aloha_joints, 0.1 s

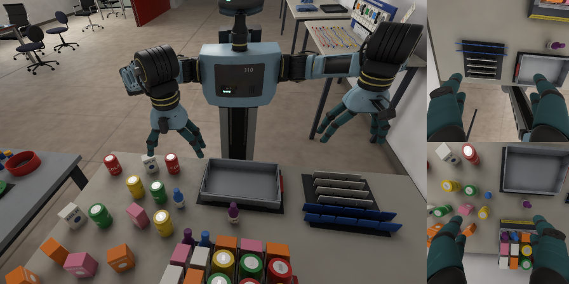R joints 105 24 -75 63 93 -115 -48, 548 -155 327, 0 -1 -100, 0 100 -1, 112, tips 19 -66 131, 19 66 131, -19 66 131, -19 -66 131. L joints 114 48 -84 81 -77 115 -53, 495 287 338, 0 0 -100, 0 -100 0, 112, tips 19 66 131, 19 -66 131, -19 -66 131, -19 66 131. Torso joints 673. Base. Camera 949 5 703, -75 -11 -66, -10 99 -6
[1.986, 0.844, -1.469, 1.416, -1.343, 2.013, -0.932, 1.00, 0.019, 0.066, 0.131, 0.019, -0.066, 0.131, -0.019, -0.066, 0.131, -0.019, 0.066, 0.131, 1.839, 0.418, -1.304, 1.105, 1.630, -2.013, -0.837, 1.00, 0.019, -0.066, 0.131, 0.019, 0.066, 0.131, -0.019, 0.066, 0.131, -0.019, -0.066, 0.131, 0.673, 0.000, 0.000, 0.000]

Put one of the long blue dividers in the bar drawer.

[1.990, 0.836, -1.468, 1.421, -1.340, 2.016, -0.919, 1.00, 0.019, 0.066, 0.131, 0.019, -0.066, 0.131, -0.019, -0.066, 0.131, -0.019, 0.066, 0.131, 1.837, 0.435, -1.300, 1.120, 1.633, -2.014, -0.838, 1.00, 0.019, -0.066, 0.131, 0.019, 0.066, 0.131, -0.019, 0.066, 0.131, -0.019, -0.066, 0.131, 0.673, 0.011, 0.025, 0.010]
